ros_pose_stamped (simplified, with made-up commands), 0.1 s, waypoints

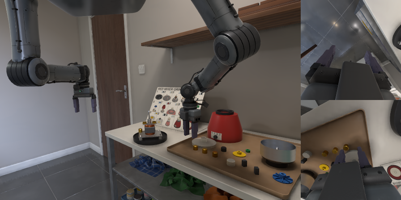R 257 -318 77, 0 -1 -100, 82 57 -1, 41. L 381 233 189, 0 0 -100, -15 -99 0, 94. Base. Camera -559 -178 365, 99 5 -14, 5 -100 -5
right_pose: {position: {x: 0.2565, y: -0.3180, z: 0.0768}, orientation: {x: 0.461, y: 0.887, z: -0.004, w: 0.001}}
right_gripper: {position: 0.0408}
left_pose: {position: {x: 0.3808, y: 0.2334, z: 0.1888}, orientation: {x: 0.997, y: -0.077, z: -0.001, w: 0.001}}
left_gripper: {position: 0.0940}
base: {forward: 0.0000, left: 0.0000, turn_left: 0.000}

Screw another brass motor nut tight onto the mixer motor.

right_pose: {position: {x: 0.2434, y: -0.3367, z: 0.0548}, orientation: {x: 0.406, y: 0.914, z: 0.000, w: -0.002}}
left_pose: {position: {x: 0.3815, y: 0.2336, z: 0.1886}, orientation: {x: 0.997, y: -0.074, z: 0.000, w: 0.000}}
base: {forward: -0.0002, left: -0.0003, turn_left: 0.000}
